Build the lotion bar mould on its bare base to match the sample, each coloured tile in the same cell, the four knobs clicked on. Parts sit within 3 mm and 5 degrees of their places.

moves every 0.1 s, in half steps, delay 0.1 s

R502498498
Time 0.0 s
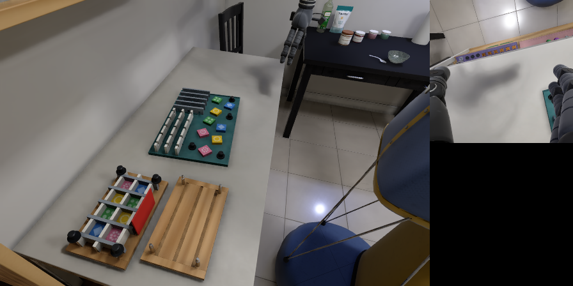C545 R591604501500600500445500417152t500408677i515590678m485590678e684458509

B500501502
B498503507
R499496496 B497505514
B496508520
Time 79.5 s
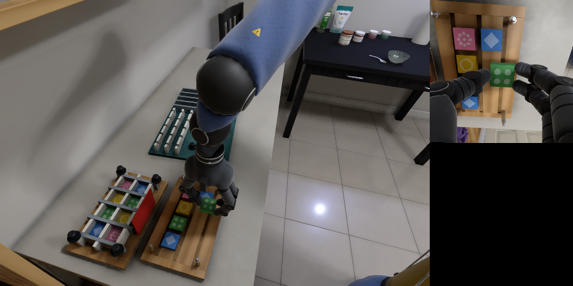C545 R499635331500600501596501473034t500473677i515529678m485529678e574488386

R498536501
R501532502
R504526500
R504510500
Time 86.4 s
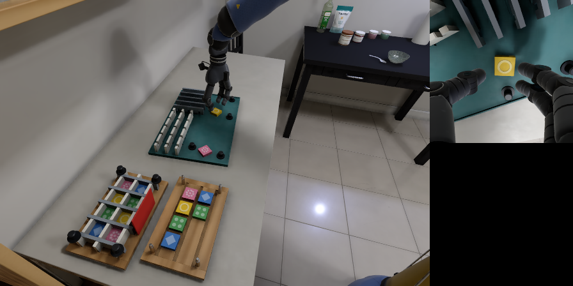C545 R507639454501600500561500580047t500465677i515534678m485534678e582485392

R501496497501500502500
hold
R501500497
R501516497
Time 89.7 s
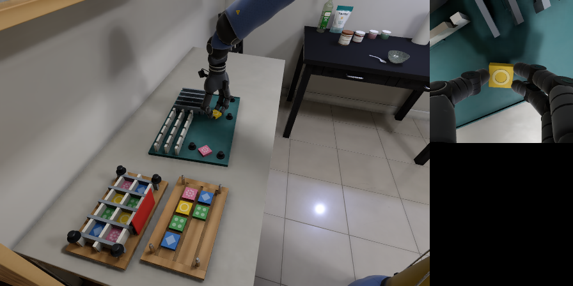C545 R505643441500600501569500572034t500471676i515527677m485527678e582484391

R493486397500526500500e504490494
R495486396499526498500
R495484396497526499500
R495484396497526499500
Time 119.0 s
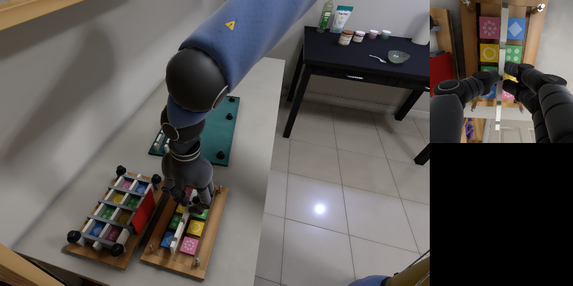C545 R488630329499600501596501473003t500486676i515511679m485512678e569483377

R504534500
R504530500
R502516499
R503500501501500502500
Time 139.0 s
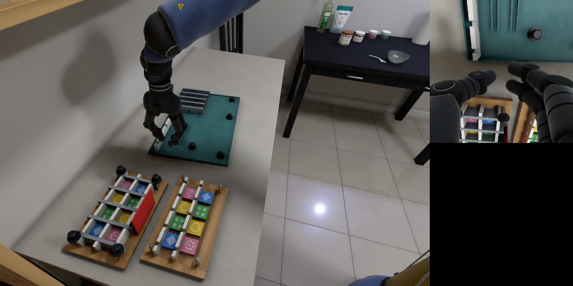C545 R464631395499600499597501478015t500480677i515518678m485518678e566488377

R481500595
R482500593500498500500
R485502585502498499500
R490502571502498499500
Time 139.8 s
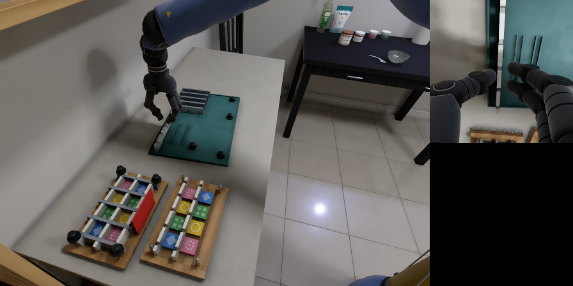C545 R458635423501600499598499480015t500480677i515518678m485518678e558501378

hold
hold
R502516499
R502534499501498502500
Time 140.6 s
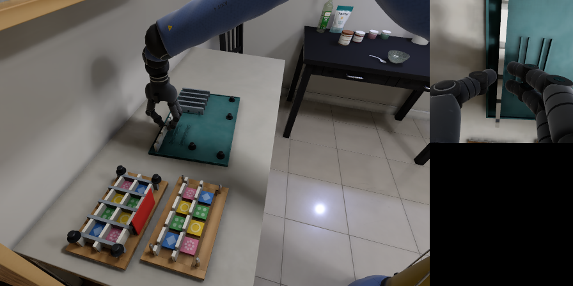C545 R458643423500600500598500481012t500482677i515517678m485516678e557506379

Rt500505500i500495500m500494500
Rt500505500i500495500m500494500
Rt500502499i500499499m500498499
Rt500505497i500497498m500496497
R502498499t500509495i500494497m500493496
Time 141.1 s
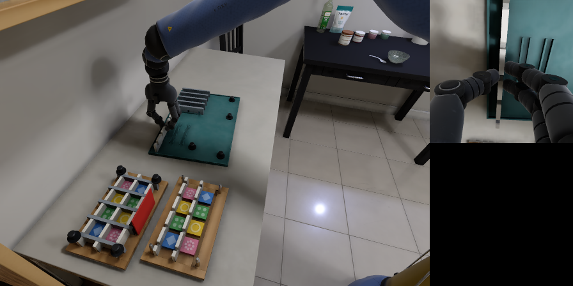C545 R457643423500600500598500481004t500486678i515513679m485512679e557506379

Rt500510495i500493497m500492496
R504482498t500509496m500492497
R505458497
R509436487
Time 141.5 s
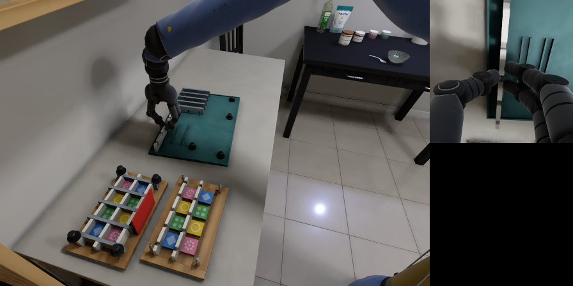C545 R457643423500600500598500481003t500487676i515512678m485512678e557506379

R516426468500502500500
R525434446
R533456426
R541478414499502498500
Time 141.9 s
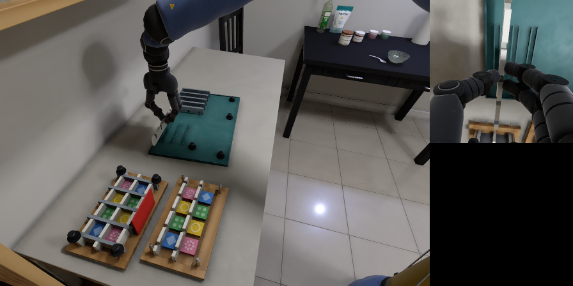C545 R461628414499600501598501480003t500487676i515513678m485512678e564489377

R542488407499504498500
R544492406e519480507
R544492406500502500500
R545494405
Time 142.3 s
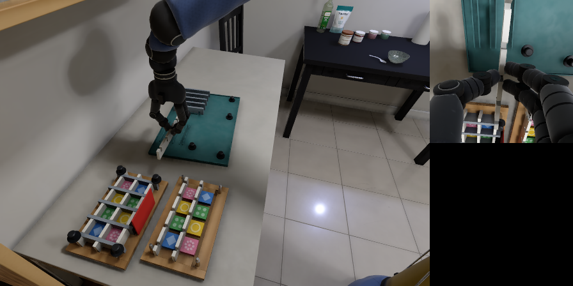C545 R469626396499600501598501479003t500487676i515513678m485512678e570482378

R545492403499502498500
R545492403499504498500
R543494404
R544494406497502499500
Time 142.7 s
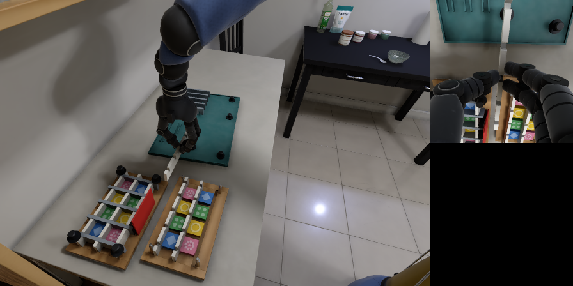C545 R479625372499600502597502476003t500487676i515513678m485512678e576475378

R544494406497504499500
R545492405
R545492405499502498500
R544492406500502500500
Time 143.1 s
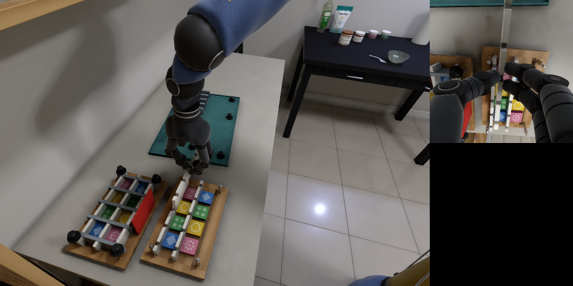C545 R488625353499600501597502474003t500487676i515513678m485512678e577473378

R544494406500502500500
R541498414499502498500
R533504431497502499500
R524514453497502499500
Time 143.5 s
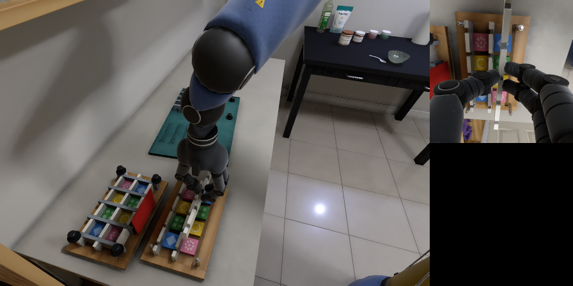C545 R497624330499600502596502473003t500487676i515513678m485512678e576473376

R515526475
R506526490
hold
hold
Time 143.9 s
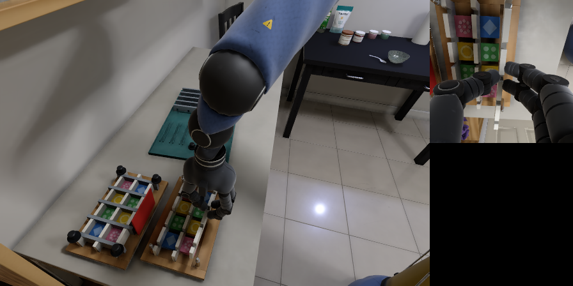C545 R499630325499600501596501472003t500487676i515513678m485512678e573476376

hold
hold
R496500502497496490500
R491506504493492481500
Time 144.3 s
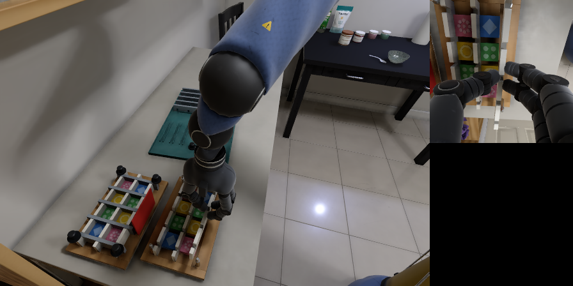C545 R499629325499600501596501472003t500487676i515513678m485512678e573476377

R493518503495494485500
R499526503
R507526501
R509518500
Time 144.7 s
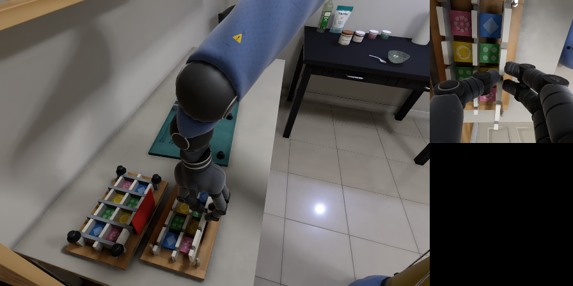C545 R498634326509600498597491476003t500487676i515513678m485512678e568481375

R506514499
R502512499
R502506499
hold
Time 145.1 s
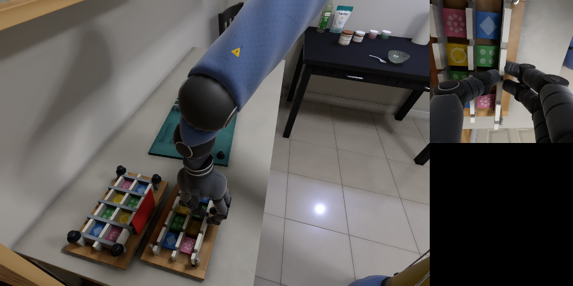C545 R498639326509600498597491476003t500487676i515513678m485512678e566484375

Ri500492497
hold
hold
R502500499
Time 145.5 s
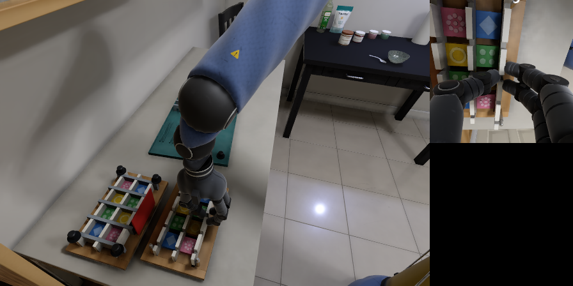C545 R499639326509600498597491476003t500487676i515513678m485512678e566484375

R500504500501500497500
R500504500
R500502500502500499500
R503502501
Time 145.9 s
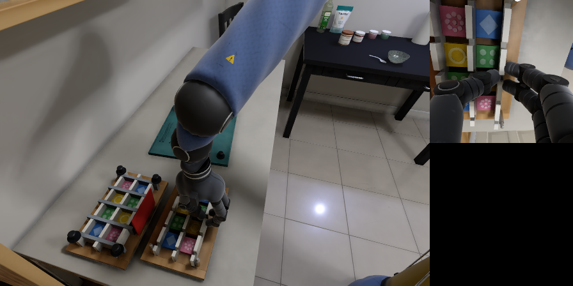C545 R498640326510599499596490476003t500487676i515513678m485512678e564485374

R503502501
hold
R501498502
hold
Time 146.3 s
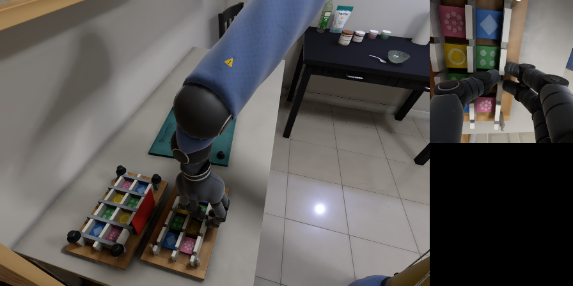C545 R498641326510599499596490476003t500487676i515513678m485512678e564486374

R502498499500502500500
R502498499
R500500500
R502500499499500503500
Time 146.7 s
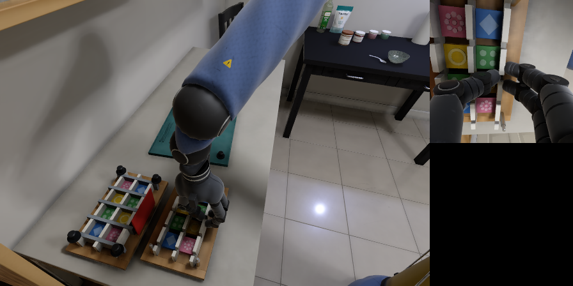C545 R498642326510599499596490475003t500487676i515512678m485512678e563486374

R504498498499498503500
R504496500500498504500
R504498500501498506500
R504498500500500509500
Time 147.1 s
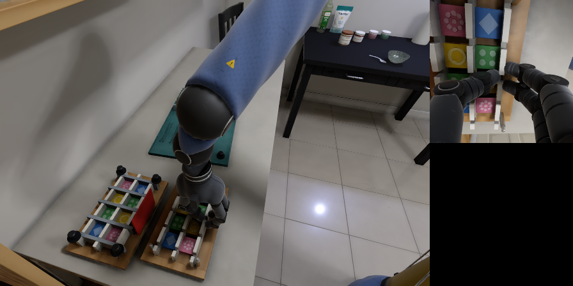C545 R498642326508600499597492476003t500487676i515513678m485512678e564486375

R506498499500500509500
R508496498502500508500
R508496498502500508500
hold
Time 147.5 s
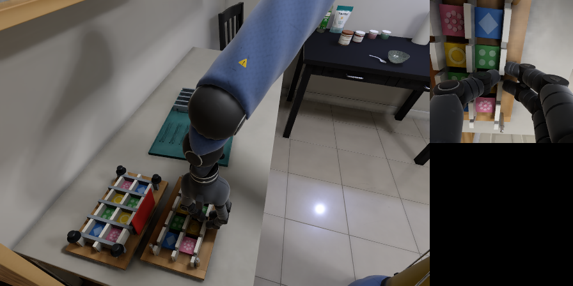C545 R499642325502600500597498476003t500487676i515513678m485512678e566485376

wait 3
Rt500506498i500494498m500495498
Rt500502499i500498499m500498499
Rt500499500i500501500m500501500
Rt500498500i500502500m500502500
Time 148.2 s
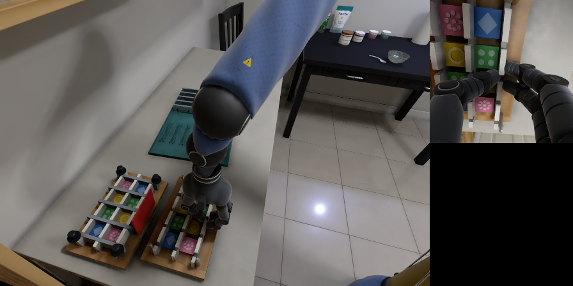C545 R499642325501600500597499476005t500486676i515513678m485512678e567484376

Rt500497500i500503500m500503500
Rt500496500i500504500m500504500
Ri500503500
Rm500503500
Rt500499500i500501500m500502500
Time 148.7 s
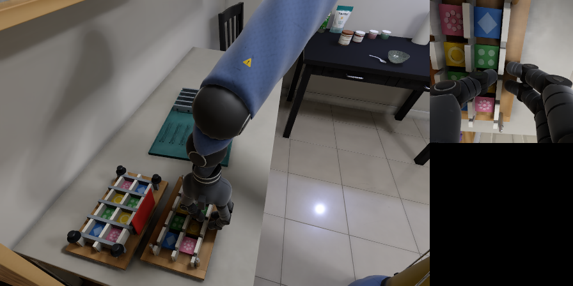C545 R499642325501600500597499476013t500482676i515517678m485516678e567484376

Rt500499500
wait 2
R503474505
R500454513t500496500i500504500m500504500
R496454533t500487500i500513500m500513500
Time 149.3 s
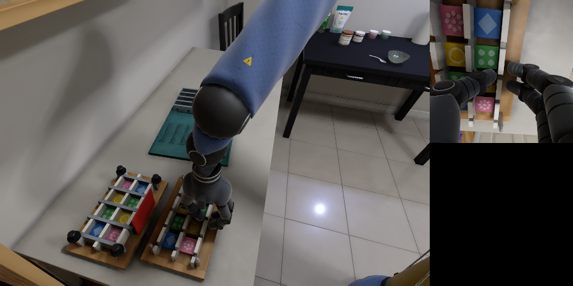C545 R499639326501600500597499476015t500480677i515518678m485518678e569481376

R494468556t500480500i500520500m500520500
R488484581500502500500t500475500i500525500m500525500
R484494596t500474500i500527500m500527500
R482498602t500473500i500528500m500527500
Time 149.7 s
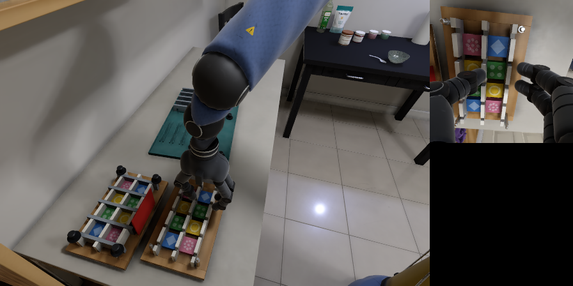C545 R497634338501600500597499476054t500461677i515537678m485537678e574477378

R486498604501502502500t500473500i500528500m500528500
R485498603t500475500i500525500m500525500
R485496603t500482499i500519499m500519499
R485498603m500511499
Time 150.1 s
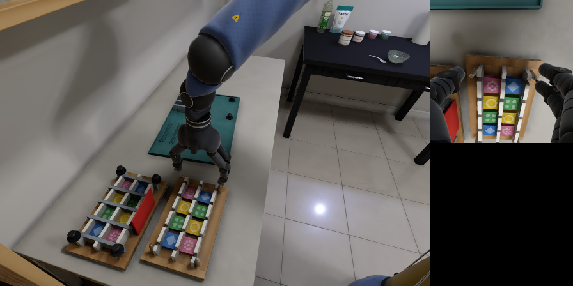C545 R492634363500600500597500475129t500424677i515575679m485575679e578475381

R483498603t500495499
R483498603501502502500t500497500
R485498603t500499500
R485498603503502501500
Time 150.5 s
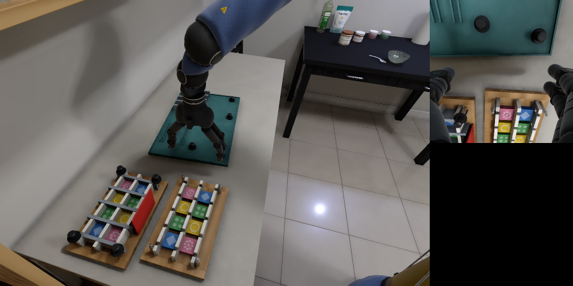C545 R488634387500600500597500474143t500416676i515581678m485582678e579477383

R484498601
R484498601501502502500
R483498603
R485498603
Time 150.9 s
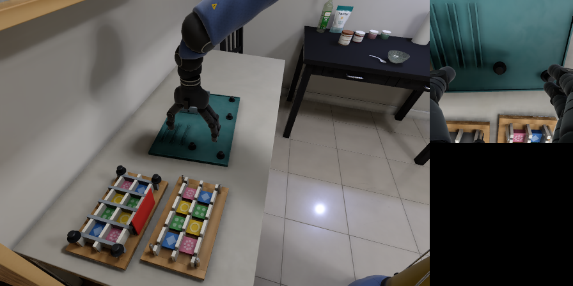C545 R485634407500600500596500473143t500417676i515582678m485582678e577481384

R485498603
R484498601503502501500
R484500601
R485498598501502502500
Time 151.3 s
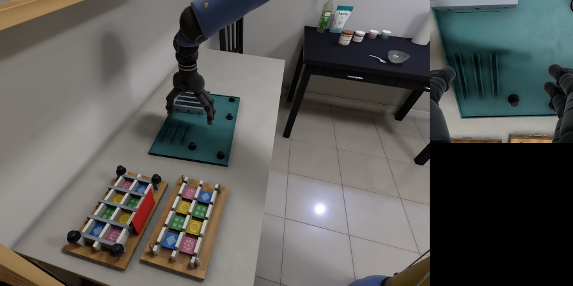C545 R481635430500600500596500472143t500417676i515582678m485582678e573489386

R485498594
R489498574
R493498550
R498496523
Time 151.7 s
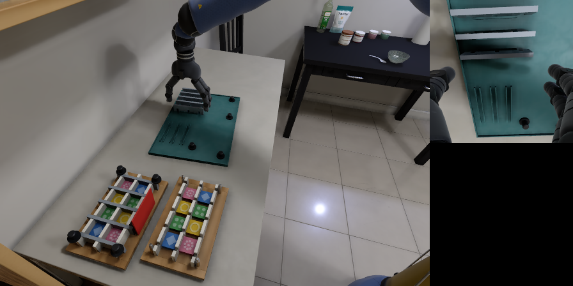C545 R477635452500600499596499471143t500417676i515582678m485582678e568501389

hold
hold
hold
R502498499
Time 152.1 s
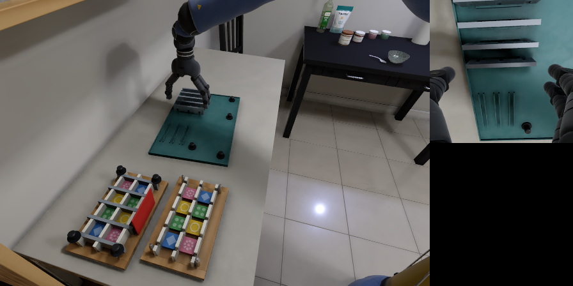C545 R477635453500600500596500471143t500417676i515582678m485582678e568501389

hold
hold
hold
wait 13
R502510499
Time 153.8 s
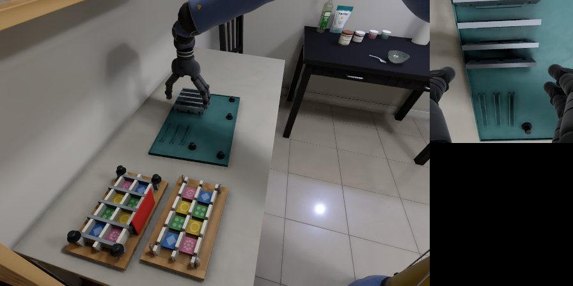C545 R477635454500600500596500471143t500417676i515582678m485582678e568501389

R500524500
R499532498
R499528498502502499500
R502524499
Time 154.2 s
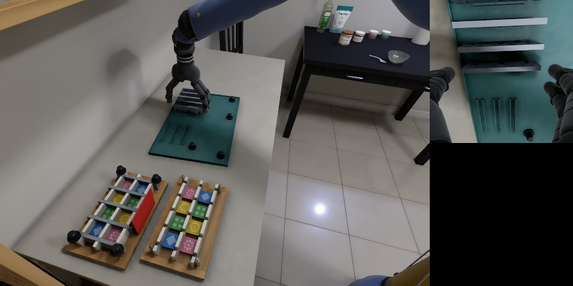C545 R476641454500600500596500471143t500417676i515582678m485582678e567505389

R504520498500500500500
R504510498
R502500499
hold
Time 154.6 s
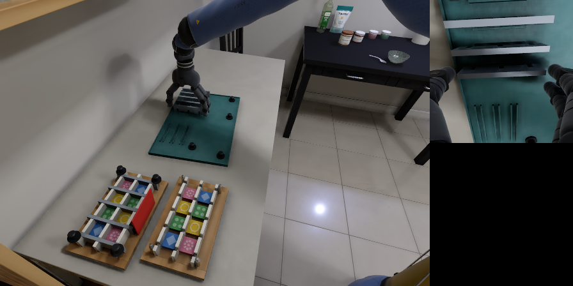C545 R476645454500600500596500471143t500417676i515582678m485582678e566508389

Rt500509500i500491500m500492500
Rt500513500i500488500m500488500
Rt500509500i500494500m500493500
Rt500500501i500500501m500501500
Rt500501502i500496502m500501501
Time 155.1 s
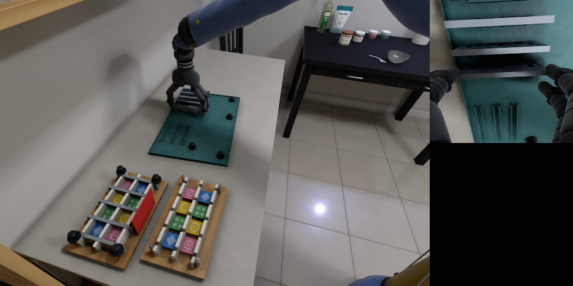C545 R476645454500600500596500471128t500425676i515576678m485573678e566508389

Rt500503502i500494502m500499501
Rt500507501i500493501m500495501
hold
Ri500493501
